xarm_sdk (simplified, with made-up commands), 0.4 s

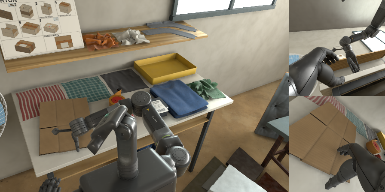R 519 24 833, -2 0 -100, 96 -28 -2, 96, tips 15 -12 123, 21 106 124, 3 101 126, -13 107 122, -28 104 102. L 334 179 802, 76 -65 0, 0 0 -100, 52, tips 15 -13 124, 21 -80 126, 4 -80 125, -12 -81 122, -27 -83 109. Base. Camera -346 271 1805, 65 -48 -60, -53 -84 10
right.set_servo_cartesian([519.3, 24.2, 832.7, -179.1, 0.3, 73.5])
right.set_gripper_position(850)
right.move_thumb(15.0, -12.3, 123.0)
right.move_index(21.1, 106.0, 124.1)
right.move_middle(3.0, 101.5, 126.2)
right.move_ring(-12.5, 106.7, 121.6)
right.move_little(-28.2, 104.4, 102.2)
left.set_servo_cartesian([334.4, 179.1, 802.1, -90.2, 0.0, -130.6])
left.set_gripper_position(458)
left.move_thumb(15.0, -13.4, 124.5)
left.move_index(21.0, -79.9, 125.6)
left.move_middle(4.1, -80.3, 125.3)
left.move_ring(-12.4, -80.9, 121.7)
left.move_little(-27.3, -83.1, 109.1)
base.move(0.0, 0.0, 0.0)

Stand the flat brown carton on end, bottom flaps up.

right.set_servo_cartesian([550.1, 4.7, 852.7, -174.7, -2.3, 75.1])
right.move_thumb(14.9, -12.0, 123.1)
right.move_index(21.1, 105.6, 124.2)
right.move_middle(3.6, 105.6, 125.2)
left.set_servo_cartesian([334.1, 179.2, 802.2, -90.2, 0.0, -130.6])
left.set_gripper_position(460)
left.move_thumb(15.2, -13.6, 124.5)
left.move_index(20.9, -80.1, 125.6)
left.move_middle(4.1, -80.4, 125.3)
left.move_ring(-12.4, -81.3, 121.6)
left.move_little(-27.1, -82.6, 109.3)
base.move(0.1, 0.0, 0.0)
